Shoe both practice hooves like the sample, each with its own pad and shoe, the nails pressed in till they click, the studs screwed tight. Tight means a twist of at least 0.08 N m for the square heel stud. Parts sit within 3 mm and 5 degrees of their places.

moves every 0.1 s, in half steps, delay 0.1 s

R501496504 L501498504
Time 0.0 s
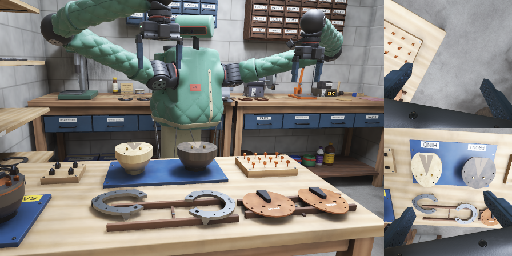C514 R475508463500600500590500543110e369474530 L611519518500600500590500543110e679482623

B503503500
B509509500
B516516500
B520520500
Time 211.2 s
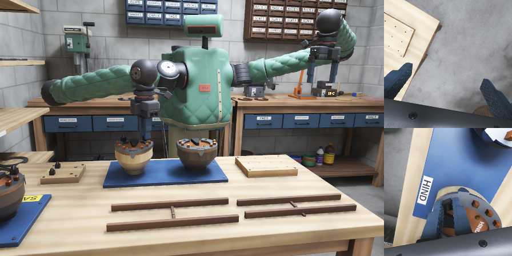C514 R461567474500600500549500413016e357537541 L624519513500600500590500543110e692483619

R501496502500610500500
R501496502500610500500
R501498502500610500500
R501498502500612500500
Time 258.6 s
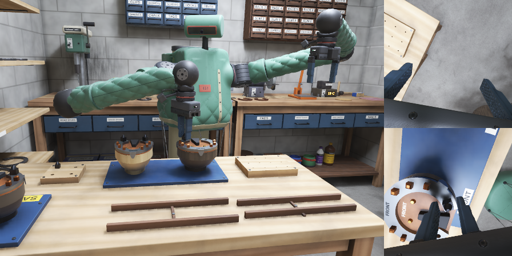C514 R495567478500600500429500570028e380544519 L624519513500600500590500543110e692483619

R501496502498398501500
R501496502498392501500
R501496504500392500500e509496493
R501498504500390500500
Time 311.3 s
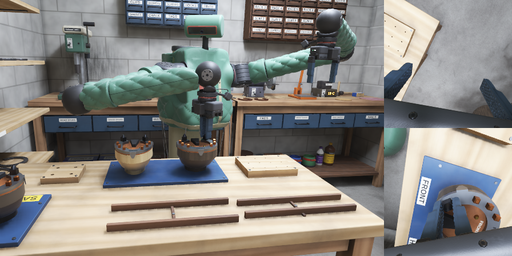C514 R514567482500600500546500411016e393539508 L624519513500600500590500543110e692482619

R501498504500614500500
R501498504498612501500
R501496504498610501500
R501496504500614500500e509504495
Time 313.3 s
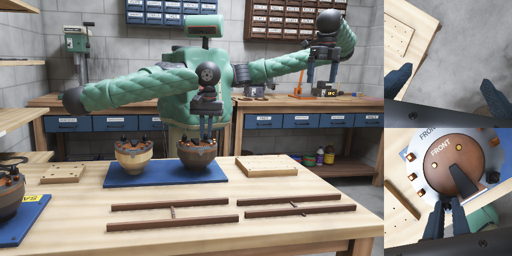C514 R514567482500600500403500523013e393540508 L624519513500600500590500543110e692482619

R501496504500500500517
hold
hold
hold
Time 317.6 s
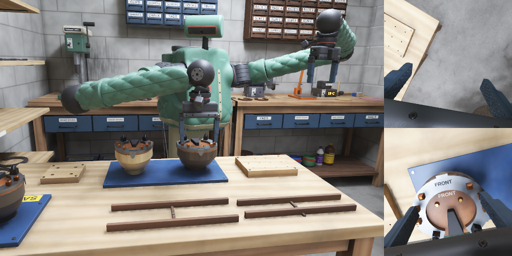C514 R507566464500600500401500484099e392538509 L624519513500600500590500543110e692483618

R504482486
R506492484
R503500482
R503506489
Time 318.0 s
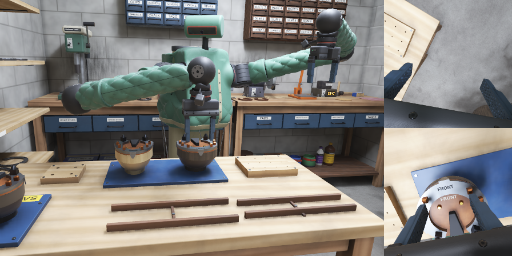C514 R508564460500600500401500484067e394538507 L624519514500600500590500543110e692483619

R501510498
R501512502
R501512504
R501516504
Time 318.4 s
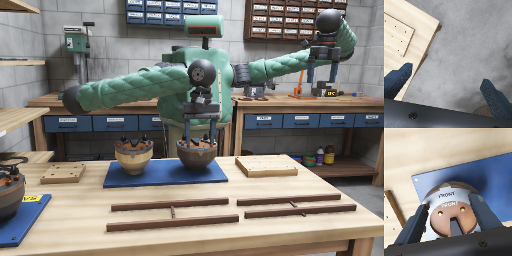C514 R508566459501600500401501484067e394539507 L624519514500600500590500543110e692483619

R501522502
R501522502
hold
hold
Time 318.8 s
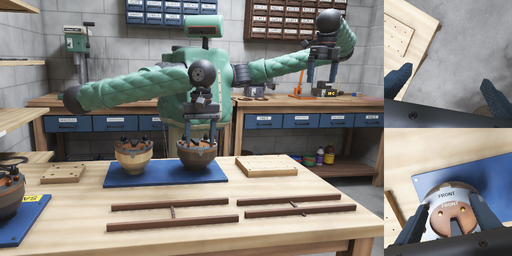C514 R508566459500600499401500484067e394539507 L624519514500600500590500543110e692483618

hold
R501506502
R501492502
R499472502500498500500
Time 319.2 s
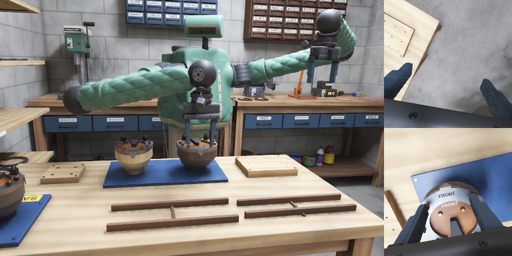C514 R508566459500600500401500484067e394539507 L624519513500600500590500543110e692483618

R494452502498494501500
R484434494500482500500
R473424487499470498463e501458496
R467424480500462500500e490450501
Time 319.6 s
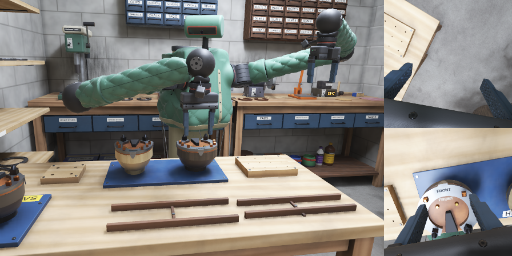C514 R504554457500600500404500471067e393533507 L624519514500600500590500543110e692483619

R465430479500460500500e494446500
R472446481500466500500e498462501
R480460487500476500500
R488476495500486500500
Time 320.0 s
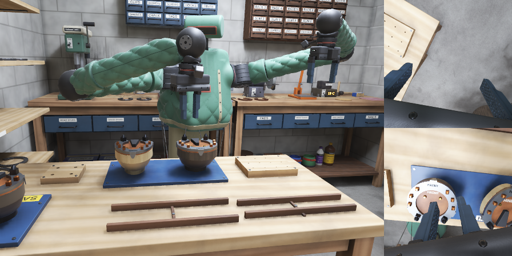C514 R498542453500600500414500448030e391524508 L624518513500600500590500543110e692482619

hold
hold
hold
hold
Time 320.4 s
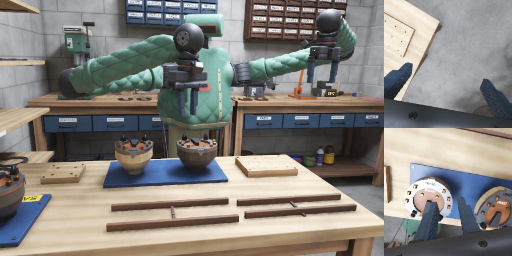C514 R497542453500600500415500447030e390524509 L624519513500600500590500543110e692482619

hold
R501496502
hold
hold
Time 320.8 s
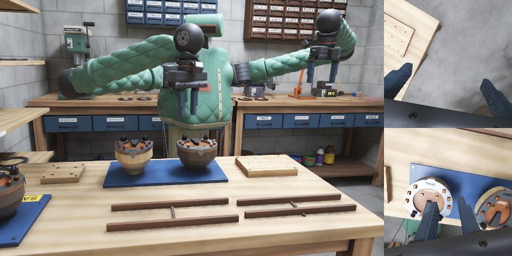C514 R497542452500600500415500447030e390524509 L624519513500600500590500543110e692482619

hold
hold
hold
hold
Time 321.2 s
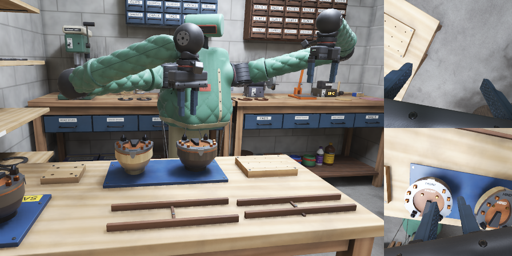C514 R497542452500600500415500447030e390524509 L624519513500600500590500543110e692482619

done
